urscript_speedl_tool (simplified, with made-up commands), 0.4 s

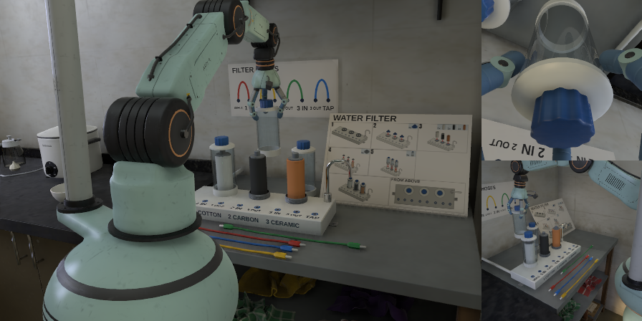R 75 214 1350, 0 99 14, -89 -6 45, 73, tips 0 -44 146, 39 22 146, -39 22 146. Base. Camera 495, -2 27 96, 100 6 0

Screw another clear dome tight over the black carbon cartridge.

speedl(in_tool([0.171, -0.026, -0.166, -0.11, 0.04, -0.79]), a=5)
rq_move(151)
set_thumb([0.000, 0.000, 0.000])
set_index([0.000, 0.000, 0.000])
set_middle([0.000, 0.000, 0.000])
set_base([0.000, 0.000, 0.000])
